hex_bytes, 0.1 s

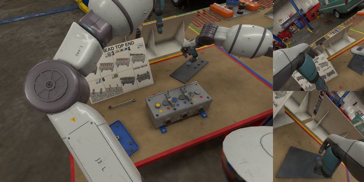R 284 648 851, 13 99 5, -43 1 90, 13, tips 24 34 133, 26 82 135, 9 54 93. L 44 314 687, 0 100 0, 33 0 -95, 119, tips 22 14 152, 30 -130 154, 6 -130 154. Base. Camera 752, -7 73 68, 100 9 0

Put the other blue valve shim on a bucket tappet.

7A385686A7FB7EA7F7E39800800800800800800800800800800800800800800800000800800800800800800800800800800800800
